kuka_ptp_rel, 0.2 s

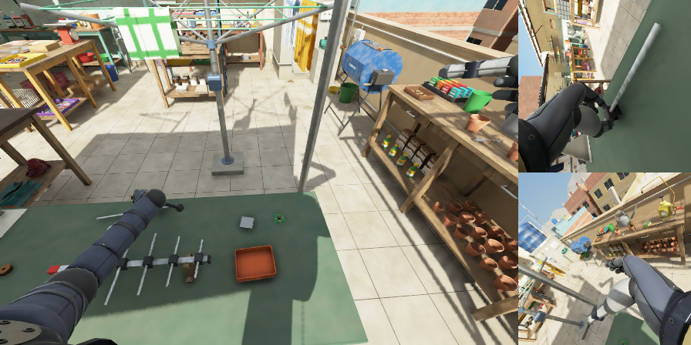R joints 127 63 -78 140 -116 97 -19, 460 -210 634, 81 49 -33, 48 -87 -11, 96, tips 15 -12 123, 21 106 124, 4 106 125, -13 107 122, -28 104 102. L joints 21 37 -19 64 -12 -63 28, 530 591 31, -28 59 -76, -91 -42 0, 9, tips 15 -30 124, 16 -64 125, 6 -44 73, -10 -40 65, -21 -39 59. Torso joints 825. Base. Camera 131 16 721, 71 14 -69, 20 -98 0

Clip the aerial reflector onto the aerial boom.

R: PTP_REL {A1 0.06, A2 0.04, A3 0.06, A4 0.08, A5 0.09, A6 0.06, A7 0.02}
L: PTP_REL {A1 -0.42, A2 0.77, A3 0.54, A4 2.32, A5 0.86, A6 -1.60, A7 -0.95}
L: GRIP(0.0)
L: SET_thumb({thumb_x 1.0, thumb_y -9.2, thumb_z -5.9})
L: SET_index({index_x 2.2, index_y 9.2, index_z -6.1})
L: SET_ring({ring_x 0.6, ring_y 0.0, ring_z -1.2})
L: SET_little({little_x 0.8, little_y -0.6, little_z -1.6})
